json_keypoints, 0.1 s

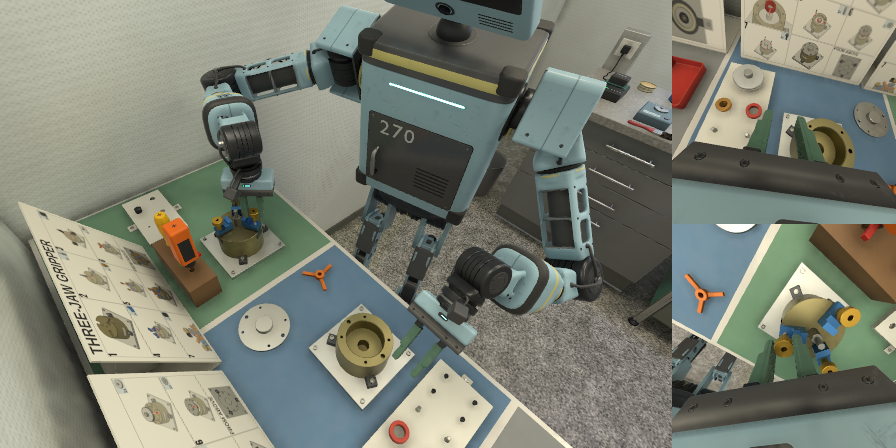R 393 -269 151, 0 0 -100, 57 -82 0, 24. L 522 206 151, 74 -21 -64, -27 -96 0, 32. Base. Camera 814 197 771, -60 -33 -73, -53 84 5
{"right": {"points": [393.4, -269.4, 271.0, 380.8, -251.3, 151.0, 405.8, -287.7, 151.0]}, "left": {"points": [433.2, 231.1, 228.0, 514.6, 181.0, 150.9, 528.6, 230.6, 150.8]}, "base": [0.0, 0.0, 0.000]}

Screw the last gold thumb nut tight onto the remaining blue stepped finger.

{"right": {"points": [393.2, -270.5, 267.8, 387.5, -262.4, 147.8, 398.8, -278.9, 147.8]}, "left": {"points": [433.1, 231.2, 228.3, 514.4, 181.1, 151.2, 528.5, 230.7, 151.1]}}
